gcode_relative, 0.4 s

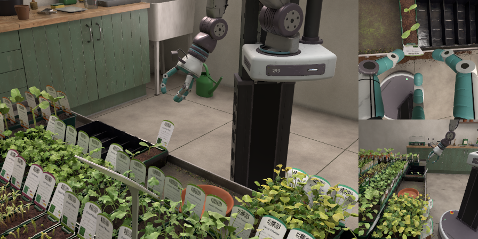R 229 -348 209, 26 -53 -81, -95 -28 -12, 46, tips 0 -30 123, 26 15 123, -26 15 124. Camera 1383 -374 635, -92 3 -40, 4 100 -1

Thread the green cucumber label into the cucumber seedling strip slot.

M2
